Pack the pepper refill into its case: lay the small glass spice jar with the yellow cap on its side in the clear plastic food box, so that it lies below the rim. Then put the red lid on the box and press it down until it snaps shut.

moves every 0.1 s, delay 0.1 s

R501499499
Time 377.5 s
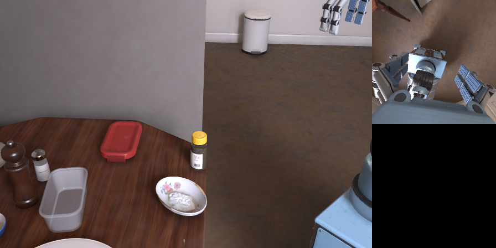C532 R608583506500600500575500566120

R497501497501500501500
R492504493502499502494
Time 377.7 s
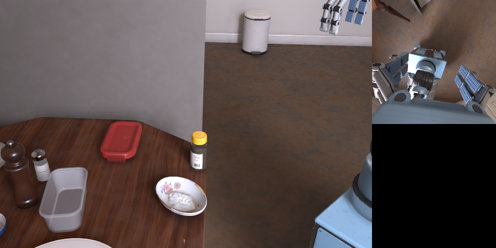C532 R608583506500600500575500566120

R482509486505498505500
R472515478508497507500
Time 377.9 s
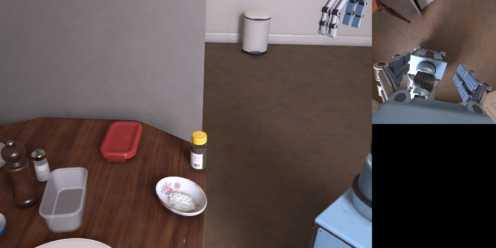C532 R606584505499600501575500566114

R466519474509496509495
R465520473509496510500
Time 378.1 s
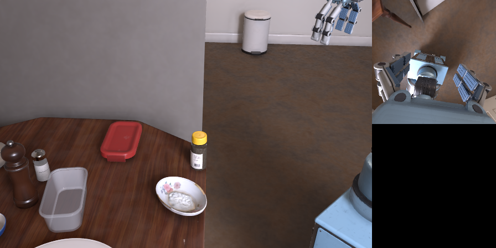C532 R601587501495600506574500567114

R465520474508496510500
R465520473508496510494
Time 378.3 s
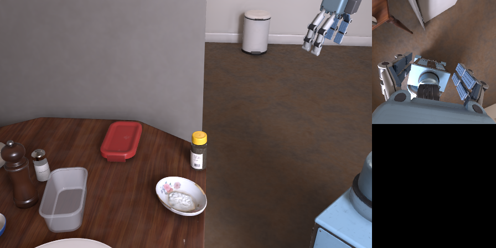C532 R592592495487598514572499570109

R465521473508495510500
R465521472508495510495
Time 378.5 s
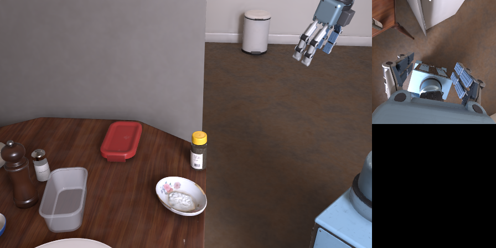C532 R585596490481596520570499572103

R464522472508496511500
R463522472507496511500
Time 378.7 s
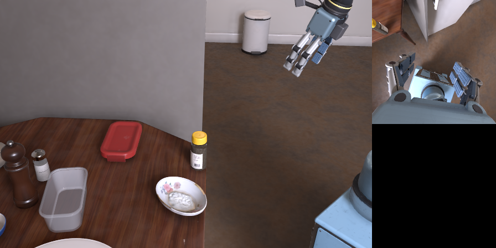C532 R577601485474593525567499574098

R463522471507495511495
R461522470508495511500
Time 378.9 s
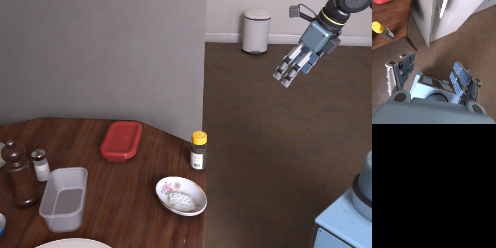C532 R569606480466589530566500575095

R460523468509495512494
R456524466509495513500
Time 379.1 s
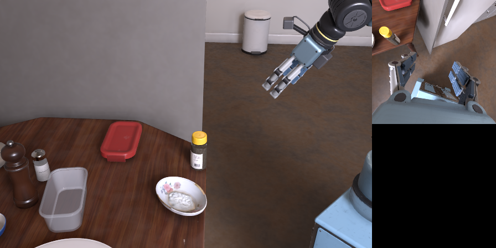C532 R563609476461586533564500577093

R453526463509494514495
R451524462509494514500
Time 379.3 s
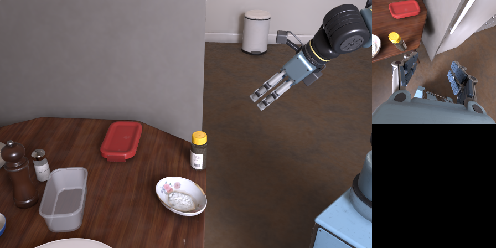C532 R554614470452580538561499579087

R453521463509494514500
R455517465508494514495
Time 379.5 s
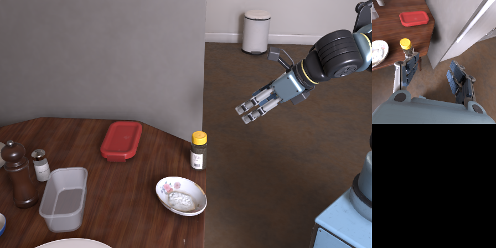C532 R544620462443572541558500581081

R456513466508495513500
R461509470507495511500
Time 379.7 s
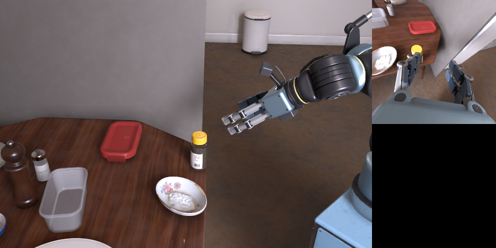C532 R532624454433561543554500584077

R471505477505496508500
R484501487502498505500
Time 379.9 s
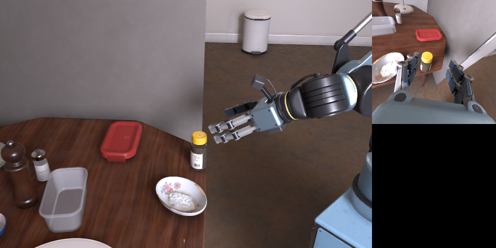C532 R524626448427553544552500586076

R494499493501499502500
R499499497
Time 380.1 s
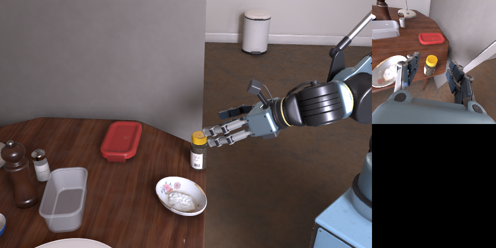C532 R521626446426551544551500586076

hold
hold
hold
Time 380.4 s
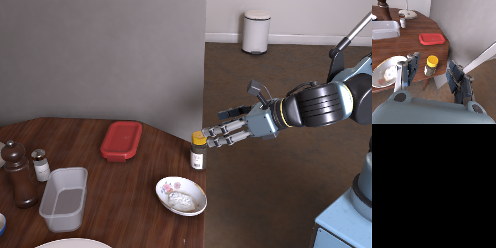C532 R521626446425550544551500586077

hold
R502499498
R502498498
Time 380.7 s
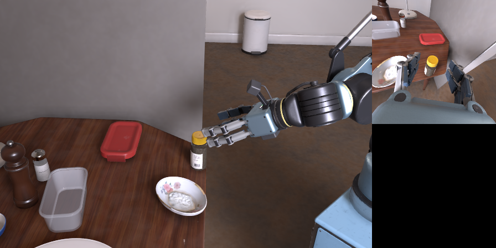C532 R521626446425550544551500586077

hold
hold
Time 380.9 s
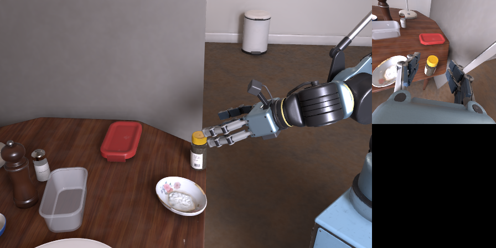C532 R521626446425550544551500586076

hold
R499503500500500501497
R496507501500500501493
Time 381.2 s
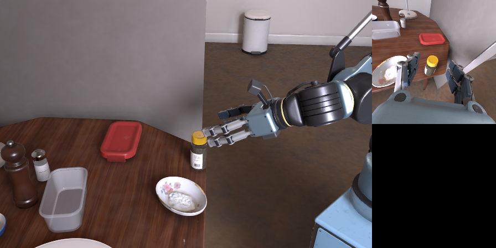C532 R521626446425550544551500586076

R492513503
R490519504500500500496
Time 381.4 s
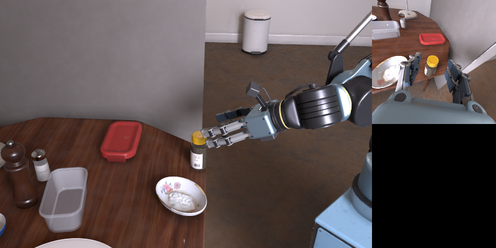C532 R520628446425550544551500586070

R488522505
R488521505
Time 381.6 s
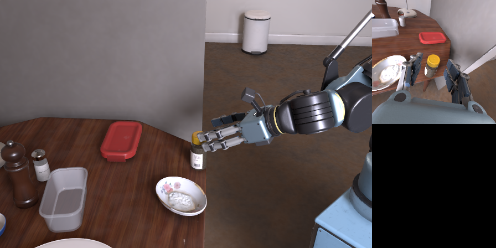C532 R517633448425549544550501586065

R491515504
R495510503
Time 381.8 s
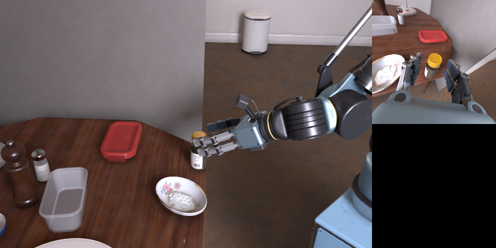C532 R515637449425549544550501586065

R498504501
hold
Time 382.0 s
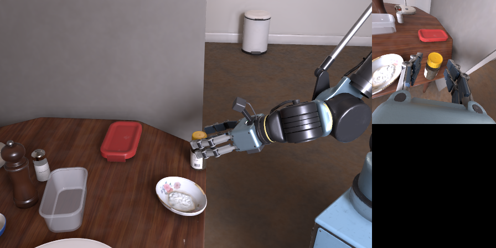C532 R514639450425549544550501586065

hold
R501499498500500500460
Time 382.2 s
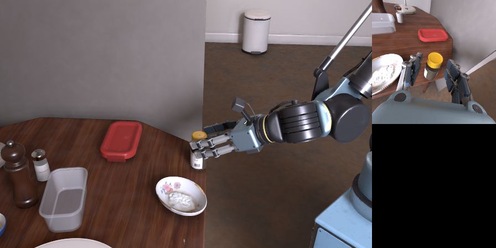C532 R514639450425550544551501586065

R501499498500500500460
R501499499500500500460
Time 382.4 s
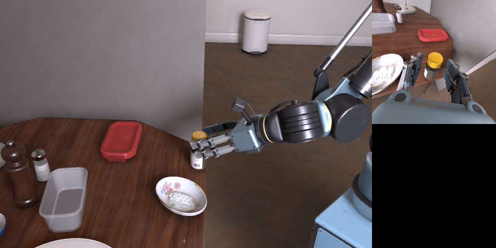C532 R514639450425550544551501586062

R501499499500500500460
R500499499500500500490
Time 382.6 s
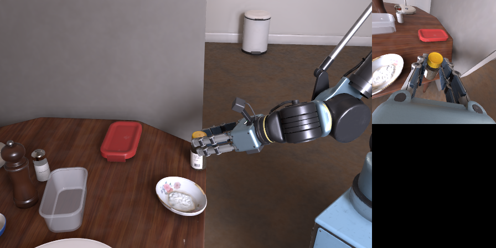C532 R514639450425550544550501586037

R500499499500500500490
R501499499500500500490
hold
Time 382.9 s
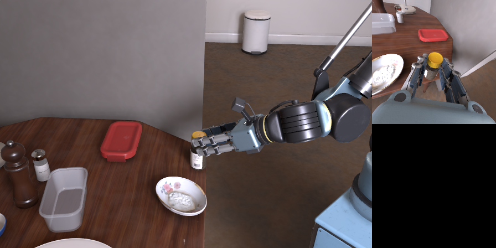C532 R514639450425550543551501586037

hold
hold
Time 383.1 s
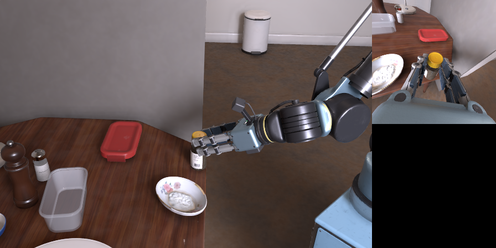C532 R514639450425550543550501586037

hold
R500491499
R497483498500501498500
R487473494497505494500
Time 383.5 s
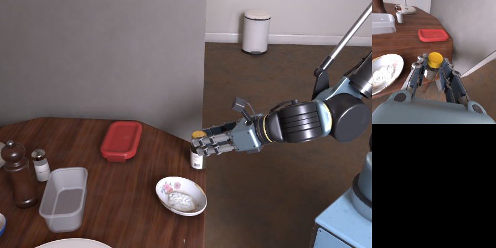C532 R514638450425550543550501586037

R473467489493509490500
R458469484488514484500
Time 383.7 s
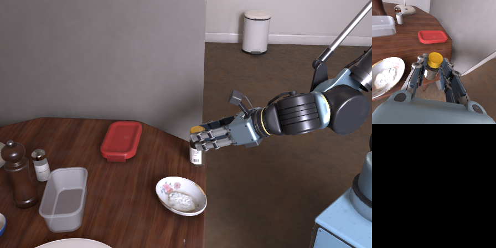C532 R513635449427552544551500586037

R447475480485517481500
R440483478482519480500
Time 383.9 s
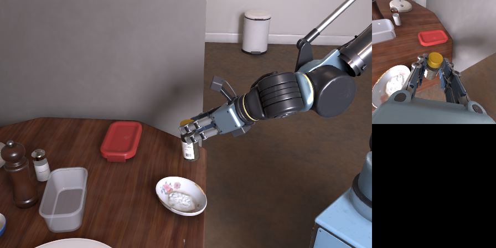C532 R504626446439564546561501580037

R440488477480519481500
R441493478479519483500
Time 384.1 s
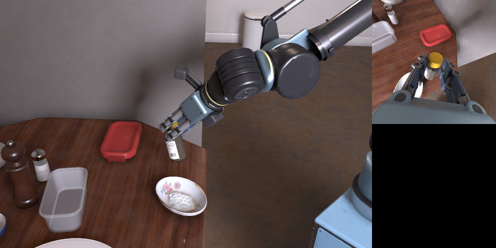C532 R492622442456578544571501570037

R443496478478519484500
R442499478477518486500
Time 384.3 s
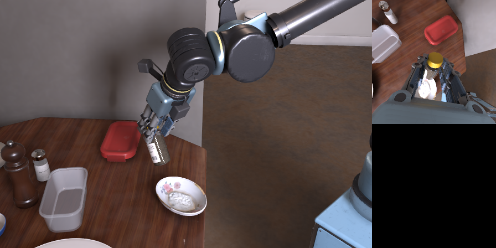C532 R482621439469587539578501563037

R440500478475519487500
R439503477474519489500
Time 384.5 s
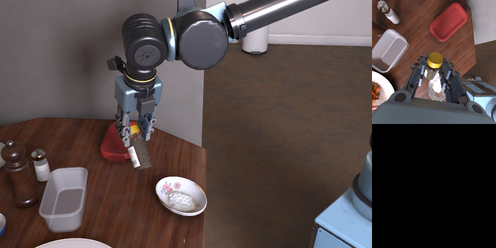C532 R471621434484595527586500551037

R438506476472520491500
R441508477473519493500
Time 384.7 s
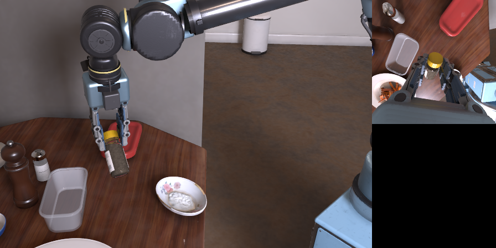C532 R455621429498600507593500536037

R448511481476517495500
R462513486482512498500
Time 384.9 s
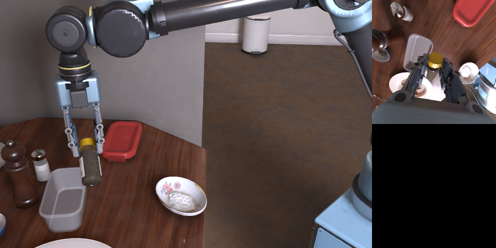C532 R443622424503599488597500522037

R477513491489508500500
R490509494494504501500
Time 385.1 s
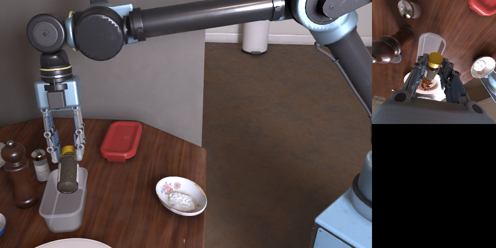C532 R434625421504596474599499513037

hold
R500501500
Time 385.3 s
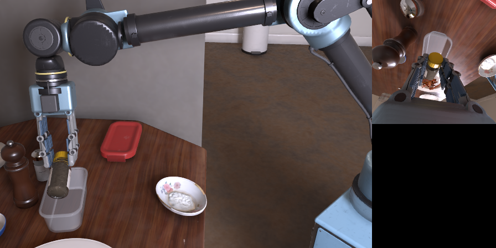C532 R431627420503595469600500510037

hold
hold
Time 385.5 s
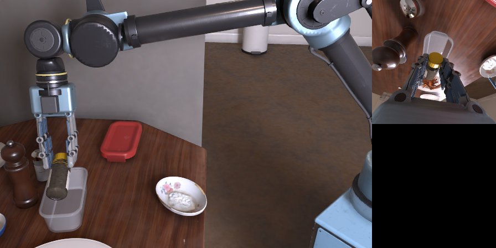C532 R431628420502595469600501510037

R501498499
R501499499
R502502498
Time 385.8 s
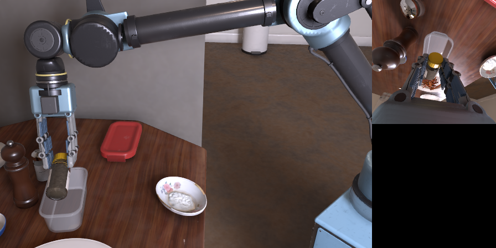C532 R431628420502595469600501510037

R503508498500500499500
R504515498
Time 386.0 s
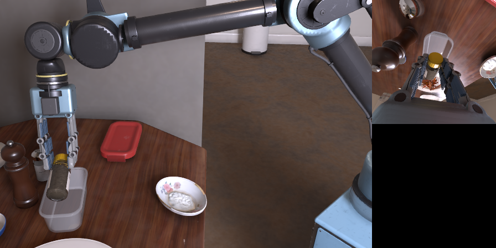C532 R431628420502595469600501510037

R504522498
R503525498
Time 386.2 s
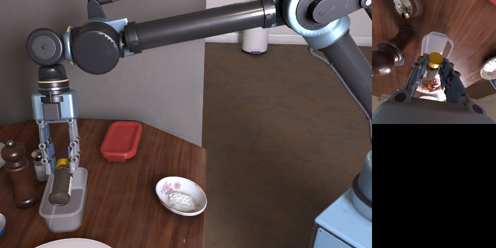C532 R432633420503595469600500510037

R501524499
R501518499
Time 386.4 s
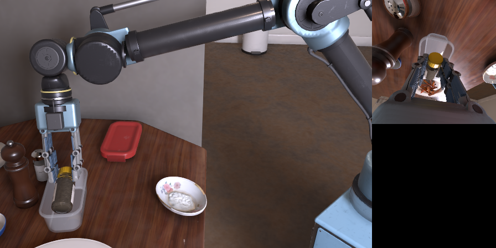C532 R432638419503595469600500510037

R501512499
R501508499
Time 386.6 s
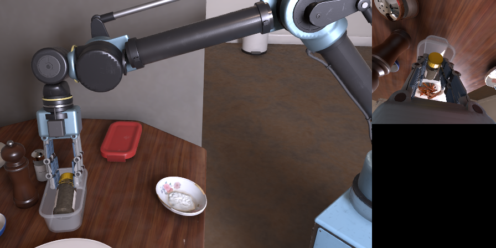C532 R432642419503595469600500510037

R500506500
R500503500
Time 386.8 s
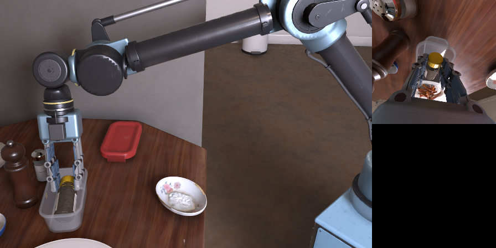C532 R432644419503595469600500510037

R500500500500500500510
R501499499500500500506
